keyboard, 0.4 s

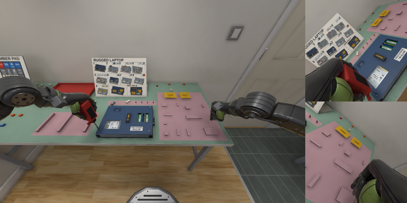R 303 411 326, 0 100 -1, 1 1 100, 0, tips 21 44 80, 17 46 124, 6 43 75, -10 41 66, -23 39 59. L -293 352 310, 4 100 1, -35 2 -94, 36, tips 14 -21 124, 22 -72 125, 4 -71 126, -12 -65 121, -28 -68 109. Base. Head 0 42. Camera 1320, 0 67 74, 100 0 0

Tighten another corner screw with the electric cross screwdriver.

L> f1 w1 x15
